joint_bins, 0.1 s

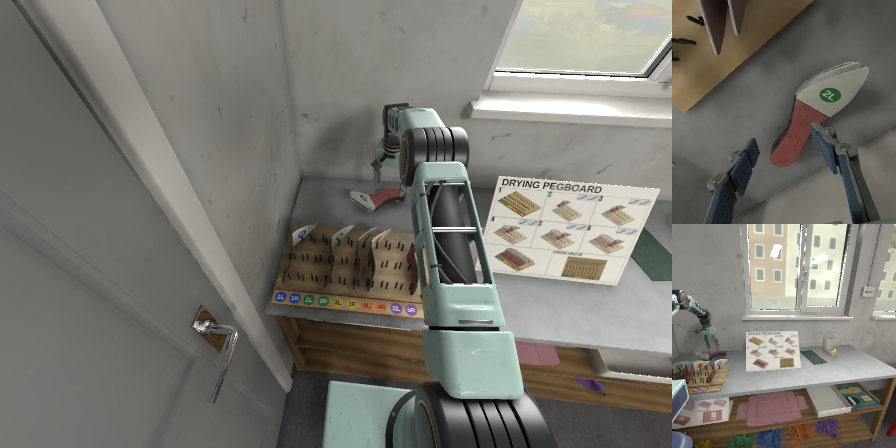R joints -5 68 -2 45 -4 60 29, 748 30 122, 13 -8 -99, 38 92 -2, 74. Torso joints 409. Base. Head 6 49. Camera -2 143 762, 66 7 -75, 10 -99 0

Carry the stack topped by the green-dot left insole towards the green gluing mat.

124 132 121 122 130 127 154 137 128 128 128 128 128 128
